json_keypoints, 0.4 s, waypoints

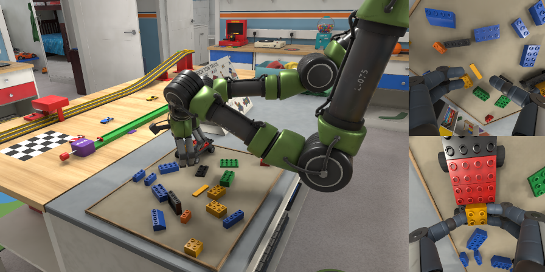R 648 131 46, -1 -1 -100, -99 -13 1, 26, tips 0 -22 128, 12 21 129, -12 21 129. L 502 300 119, -1 1 -100, 85 -53 -2, 40, tips 0 29 129, 12 -28 131, -12 -28 131. Base. Camera -46 802 533, 62 -67 -41, -74 -67 -3
{"right": {"points": [649.0, 132.1, 165.9, 670.3, 134.1, 45.6, 624.8, 128.3, 46.2], "thumb": [0.0, -21.7, 127.9], "index": [11.5, 21.3, 129.4], "middle": [-11.5, 21.3, 129.5]}, "left": {"points": [503.1, 298.5, 238.8, 527.0, 284.0, 118.3, 476.5, 315.7, 119.2], "thumb": [0.0, 28.9, 129.5], "index": [11.5, -28.0, 130.7], "middle": [-11.5, -27.6, 130.8]}, "base": [0.0, 0.0, 0.000]}

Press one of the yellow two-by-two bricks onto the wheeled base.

{"right": {"points": [647.3, 130.8, 156.6, 660.7, 131.7, 36.4, 630.0, 127.8, 36.9], "thumb": [0.0, -11.7, 123.7], "index": [11.5, 12.9, 126.4], "middle": [-11.5, 12.9, 126.4]}, "left": {"points": [503.6, 298.6, 238.6, 527.7, 283.9, 118.1, 476.6, 316.0, 119.1], "thumb": [0.0, 29.2, 129.6], "index": [11.5, -28.0, 131.0], "middle": [-11.5, -27.9, 130.9]}, "base": [0.0, -0.1, 0.000]}
